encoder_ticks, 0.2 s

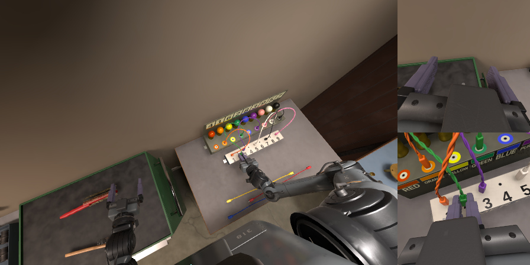R joints -3 52 -85 90 60 -28 62, 273 -355 87, 77 -14 -62, -18 -98 0, 13. L joints -50 6 6 137 -10 -20 -3, 351 246 350, 91 -12 -40, -21 -96 -18, 94. Torso joints 681. Base. Head -25 68. Camera 211 -24 988, 33 -15 -93, -42 -91 0
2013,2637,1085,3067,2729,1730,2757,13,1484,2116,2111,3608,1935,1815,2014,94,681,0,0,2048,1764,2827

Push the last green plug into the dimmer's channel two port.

2012,2589,1096,2997,2775,1762,2757,0,1485,2116,2110,3607,1935,1816,2014,94,681,0,0,2048,1765,2827
